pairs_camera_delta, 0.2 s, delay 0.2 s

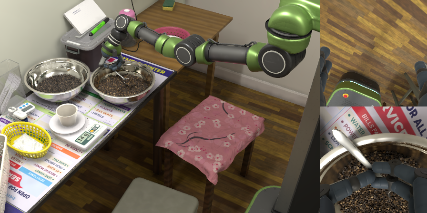R -218 -170 1891, -4 73 68, 89 -29 36, 0, tips 0 -7 127, 12 6 131, -12 2 129. L 438 730 1072, -4 79 61, -100 -8 4, 126, tips 0 75 145, 12 -74 147, -12 -74 147. Camera 1881, 1 -78 -63

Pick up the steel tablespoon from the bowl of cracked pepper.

R: position x=-2 y=+1 z=+5 rotation rx=+1.3 ry=+0.8 rz=-0.4 grip=+1 thumb thumb_x=+0 thumb_y=+4 thumb_z=-3 index index_x=+0 index_y=-3 index_z=-1 middle middle_x=+0 middle_y=-2 middle_z=-1 | L: position x=+0 y=+0 z=+0 rotation rx=+0.0 ry=-0.1 rz=+0.1
